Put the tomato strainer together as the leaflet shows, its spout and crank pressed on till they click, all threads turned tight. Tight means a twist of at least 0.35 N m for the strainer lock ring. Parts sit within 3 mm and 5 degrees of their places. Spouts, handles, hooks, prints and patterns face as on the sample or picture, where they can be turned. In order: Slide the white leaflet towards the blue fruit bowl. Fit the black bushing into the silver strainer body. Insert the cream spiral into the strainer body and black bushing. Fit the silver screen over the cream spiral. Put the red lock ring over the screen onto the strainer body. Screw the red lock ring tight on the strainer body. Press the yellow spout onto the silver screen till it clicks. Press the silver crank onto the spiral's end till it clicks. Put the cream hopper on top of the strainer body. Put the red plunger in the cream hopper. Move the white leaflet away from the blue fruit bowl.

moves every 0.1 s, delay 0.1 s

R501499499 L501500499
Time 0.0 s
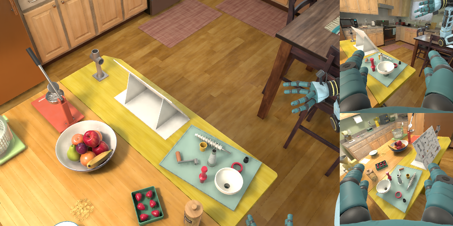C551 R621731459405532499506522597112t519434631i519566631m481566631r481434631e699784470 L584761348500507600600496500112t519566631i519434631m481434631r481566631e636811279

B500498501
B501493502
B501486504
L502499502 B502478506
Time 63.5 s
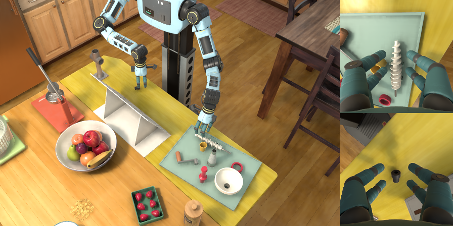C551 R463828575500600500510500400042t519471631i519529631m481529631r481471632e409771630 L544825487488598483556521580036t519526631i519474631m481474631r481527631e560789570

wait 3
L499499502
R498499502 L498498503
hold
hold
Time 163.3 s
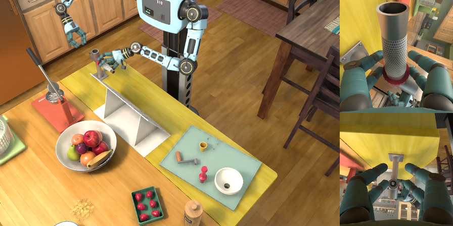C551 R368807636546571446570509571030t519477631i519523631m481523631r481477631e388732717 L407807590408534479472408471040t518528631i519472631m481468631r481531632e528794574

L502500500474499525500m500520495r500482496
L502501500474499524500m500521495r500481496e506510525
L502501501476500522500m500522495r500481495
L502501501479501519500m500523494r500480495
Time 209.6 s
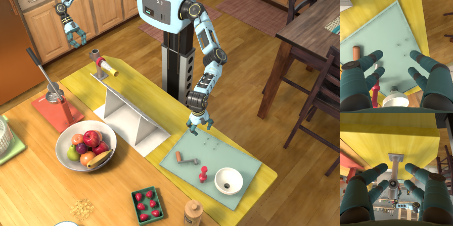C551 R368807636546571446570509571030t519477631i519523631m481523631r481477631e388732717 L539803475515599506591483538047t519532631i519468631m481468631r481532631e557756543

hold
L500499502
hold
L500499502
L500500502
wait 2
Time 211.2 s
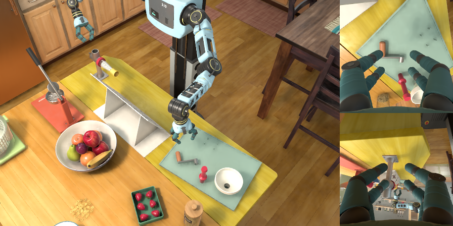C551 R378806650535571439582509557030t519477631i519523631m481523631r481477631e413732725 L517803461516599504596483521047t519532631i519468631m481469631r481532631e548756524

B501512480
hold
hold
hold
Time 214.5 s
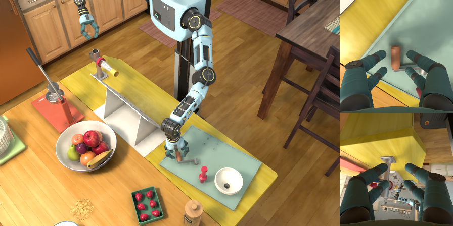C551 R383807655530571436586509551030t519477631i519523631m481523631r481477631e423732727 L512829457517599503597483515036t519526631i519474631m481474631r481526631e543764520

L503513501
L503511501
L503508501
L502505501
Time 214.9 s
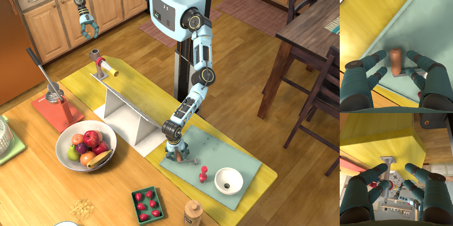C551 R383807655530571436586509551030t519477631i519523631m481523631r481477631e423732727 L513834457516599502598484515036t519526631i519474631m481474631r481526631e542765521

hold
hold
hold
Lt500494500i500506500m500506500r500494500
Lt500488500i500512500m500512500r500488500
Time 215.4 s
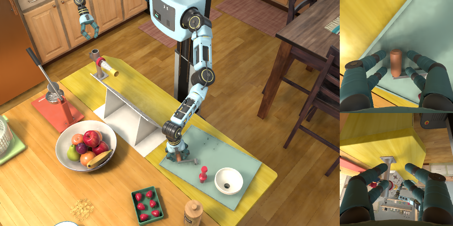C551 R383807655530571436586509551030t519477631i519523631m481523631r481477631e423732727 L513835457516599502598484515036t519526631i519474631m481474631r481526631e542765521

Lt500488500i500512500m500512500r500488500
L501500501t500496499i500506499m500505499r500494499
Lt500486494i500522490m500521491r500479491
Lt500475485i500538475m500537476r500463476
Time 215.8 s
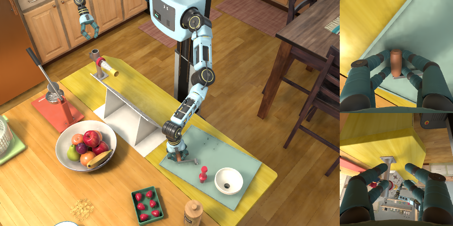C551 R383807655530571436586509551030t519477631i519523631m481523631r481477631e423732727 L513835457516599502598484515019t519517632i519482632m481482631r481517632e542765521

Lt500468480i500545465m500544466r500456466
hold
Lt500471482
Lr500458468
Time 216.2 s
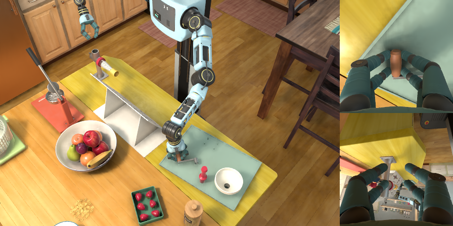C551 R383807655530571436586509551030t519477631i519523631m481523631r481477631e423732727 L513835457516599502598484515014t519514629i519484631m481484630r481515630e542766521

L501500500
hold
hold
L501500501
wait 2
Lt500478488i500537476m500536477r500466478
Lt500492497i500514495m500514495r500487495
Lt500501500i500499500m500499500r500501500
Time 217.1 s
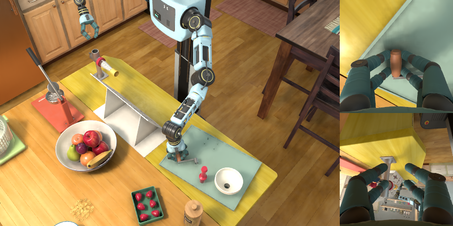C551 R383807655530571436586509551030t519477631i519523631m481523631r481477631e423732727 L513835457516599502598484515015t519515629i519484631m481484630r481515630e542765521

L502501501t500501500i500498500m500498500r500501500
hold
hold
hold
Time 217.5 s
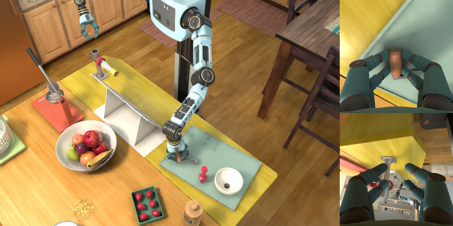C551 R383807655530571436586509551030t519477631i519523631m481523631r481477631e423732727 L513836457516599502598484515020t519517630i519481631m481481631r481517630e542766521

Li500501500m500501500
Li500502499m500502499
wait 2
Lt500499499
Lt500497500i500508498m500508498r500493498
Lt500485494i500527488m500526488r500474488
Lt500474486i500541473m500540474r500460473
Lt500470482i500544467m500543467r500456466
Lt500471483m500543468r500457467
hold
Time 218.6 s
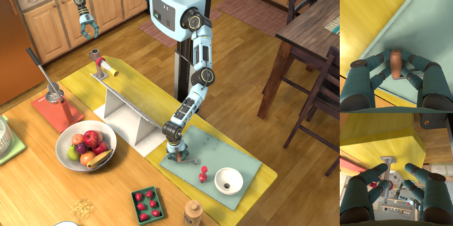C551 R383807655530571436586509551030t519477631i519523631m481523631r481477631e423732727 L513836457516599502598484515015t519515629i519484630m481484630r481515630e542766521

hold
Rm500501500 L501497501
L501492501500501500500
L502482504500501499500
L503472508501502498500
L503460515502502498500
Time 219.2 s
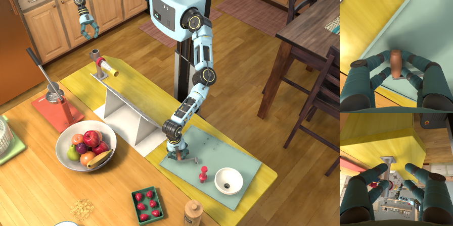C551 R383807655530571436586509551030t519477631i519523631m481524631r481477631e423732727 L514833457516599502598484514015t519515629i519484630m481484630r481515630e544765521

L502451521502503497500
L499444528501501498500
R502499499499499501500 L495441533500499500500
R506497496495496503500 L491440538499496504500e530481501
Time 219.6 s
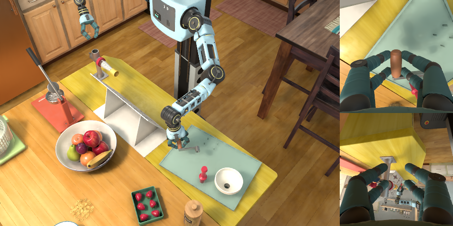C551 R383807655531571436586509551030t519477631i519523631m481524631r481477631e423732727 L514815465519598502597481512015t519515629i519484630m481484630r481515630e553762520

R511495491491493505500 L487439541498494507500e531472500
R517492486486488508500 L485439543497493508500e529466500
R522490481482485511500 L483440544497492509500e524463500
R525489478478483513500 L482443545497491509500
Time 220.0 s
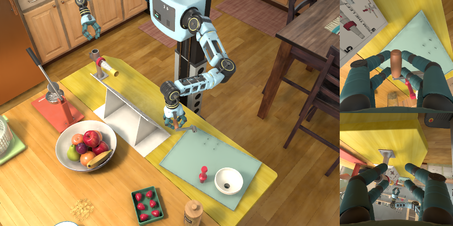C551 R387805651532565432579521557030t519477631i519523631m481524631r481477631e423732728 L509794478512599499598489519015t519515629i519484630m481484630r481515630e565752520

R527489477476483515500 L480446545497491510500
R527489475475484516500 L475456547497492510500e502487499
R528490475475485516500 L468467549498492509500e493497496
R528492474475486517500 L461481551498492509500e483507493
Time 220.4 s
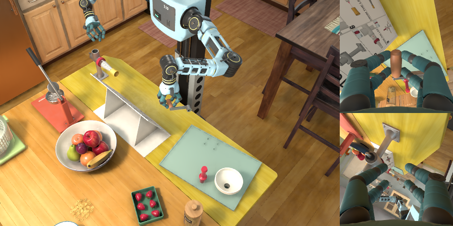C551 R395801643536553423562547562030t519477631i519523631m481524631r481477631e424732728 L502777492502600495596499528015t519515629i519484630m481484630r481515630e570743521

R528493474474487517500 L455492553497492509500e474512491
R528494474474488518500 L451500554497492509500e467511489
R529494475474489518500 L449502556497493509500e460511489
R529496475474491519500 L449503557497493509500e455506489
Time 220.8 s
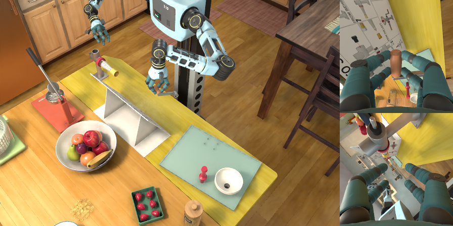C551 R404798633540536416540576551030t519477631i519523631m481524631r481477631e423734727 L487773510493599490592510537015t519515629i519484630m481484630r481515630e562746518

R530496475473492519500 L449504558497493509500e451502490
R530498474473494520500 L451505558496492510500e448498492
R529499473473495520500 L453506559496492510500e444496495
R529500473473497520500 L455507561496491511500e440495500
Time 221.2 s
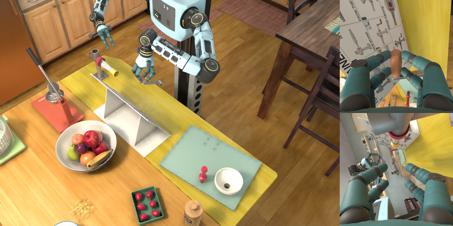C551 R416796622543516411511597522030t519477631i519523631m481524631r481477631e420739725 L467775533484597483586522545015t519515629i519484630m481484630r481515630e545748515

R530501474473498520500 L456508562496491511500e435491505
R530502474473500521500 L457508563496491511500e433488510
R530503474474501521500 L458509562496491511500e432483516
R527503476476501518500 L463508556496492510500e437484521
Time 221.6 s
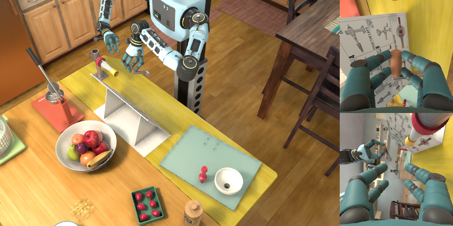C551 R426797612543497410486599490030t519477631i519523631m481524631r481477631e417748720 L452778554474594475577535553015t519515629i519484630m481484630r481515630e523745516

R525504479479501516500e508541489 L467507549496493509500e445483524
R523504480481502514500e523551496 L471506544497494508500e451486527
R523503479482504514500e537559498 L471505544497494508500e453484531
R523502476482505514500e543560494 L472505543497494508500e455484534
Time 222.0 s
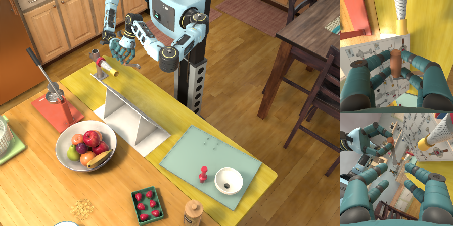C551 R434798604544482412467588466030t519477631i519523631m481524631r481477631e418762715 L440781571468589468568545558015t519515629i519484630m481484630r481515630e502739524

R521500475486505511500e538550489 L477504535497495507500e465488530
R517498476490504508500e527536486 L484503525498497505500
R513497480495502504500e516522488 L492502513
R509497486e509513491 L497501505500499502500
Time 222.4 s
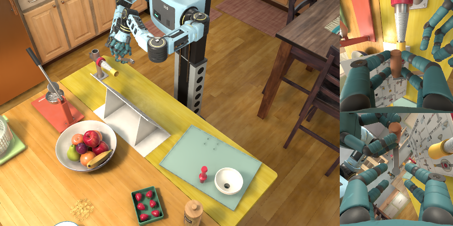C551 R441797596543473414455576454030t519477631i519523631m481524631r481477631e431780712 L432782583464586463562552560015t519515629i519484630m481484630r481515630e489735535

R506498492
hold
hold
hold
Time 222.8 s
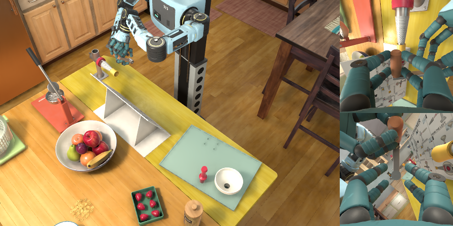C551 R442797593543473414454576453030t519477631i519523631m481524631r481477631e434783710 L431783584463585463561552560015t519515629i519484630m481484630r481515630e488735537

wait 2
Lt500473484
L502499499
R502499499 L502499498
hold
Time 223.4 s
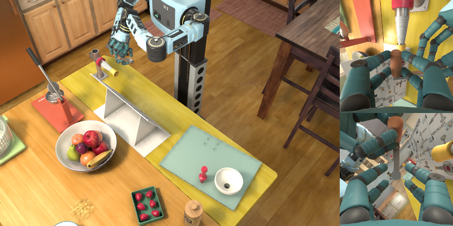C551 R442797593543473414454576453030t519477631i519523631m481524631r481477631e434783710 L431783584463585463561552560015t519515629i519484630m481484630r481515630e488735537

hold
R502500500
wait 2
R502499499t500501500i500499500m500498500r500501500
R503498497e504504498
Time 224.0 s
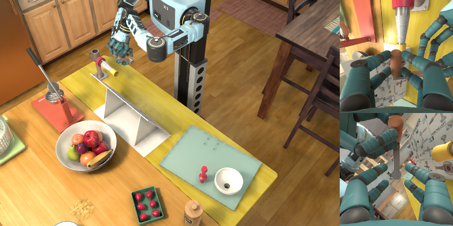C551 R442797593543473414454576453030t519477631i519523631m481524631r481477631e434783709 L431783583463585463561552560015t519515629i519484630m481484630r481515630e488735536

R504497494e506506496
R506497491e507508495
R508496488500501500500e508510493
R508496486e509511491
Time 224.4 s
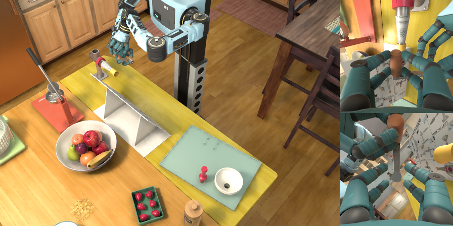C551 R443796590543473414454576453029t519478631i519522631m481522631r481478631e435785708 L431783583463585463561552560015t519515629i519484630m481484630r481515630e488735536

R508495486e509510491 L502499500
R507496488501501500500e508509492
R505497491e507507494
R504497494e506505496
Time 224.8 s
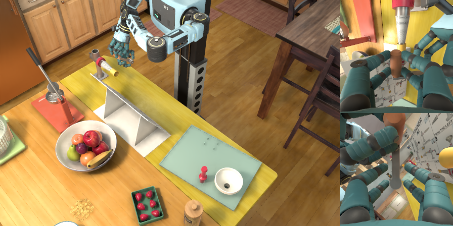C551 R445795586542473413454576454029t519478631i519522631m481522631r481478631e438789705 L431783583463585463561552560015t519515629i519484630m481484630r481515630e488735536

hold
hold
hold
Rt500506500i500494500m500495500r500506500
hold
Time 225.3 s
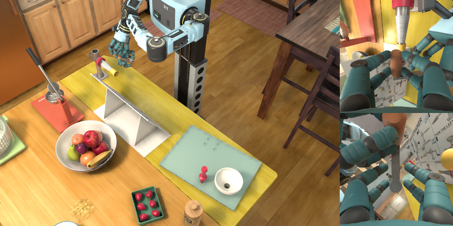C551 R446794584541473413454576455028t519478631i519522631m481522631r481478631e440790704 L431782583463585463561552560015t519515629i519484630m481484630r481515630e488735536

Rt500506500i500494500m500495500r500506500e504503499
Rt500506500i500494500m500495500r500501500
Rt500506500i500494500m500499500
Rt500501500i500494500
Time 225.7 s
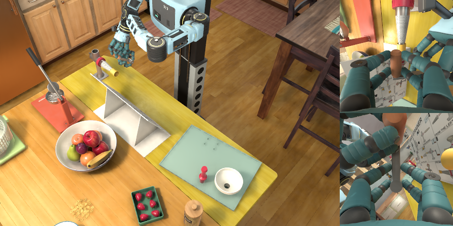C551 R446794584541473413454576455013t519485632i519515631m481518632r481481632e441790704 L431783583463585463561552560014t519515629i519484630m481484630r481515630e488735536

Rt500503499i500498499m500497499r500504499
Rt500515493i500480490m500477490r500523490
Rt500527484i500464475m500461476r500539476
Rt500534477i500456462m500453463r500547463
Rt500532478i500456463r500546464
Rr500545465
R502499501t500531479e504502499
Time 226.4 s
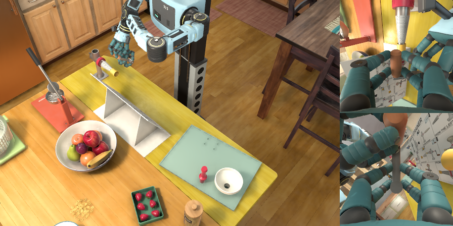C551 R446794584541473413453576455008t519488630i519512631m481516631r481485631e441790704 L431783583463585463560552560015t519515629i519484630m481484630r481515630e488735536

hold
hold
Rt500527484i500461471m500459471r500540473
Rt500523488i500466477m500464478r500535479
hold
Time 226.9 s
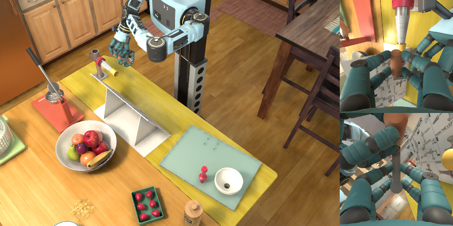C551 R446794585541473413453576455008t518488630i519512631m481516631r481485631e442791704 L431782583463585463560552560015t519515629i519484630m481484630r481515630e488735537

hold
Lt500486494i500525487m500525487r500475487
Lt500500501i500499500m500499500r500499500
Lt500502500i500498500m500498500r500502500
Lt500504500i500496500m500496500r500504500
Rt500525486i500464475m500462475r500537477
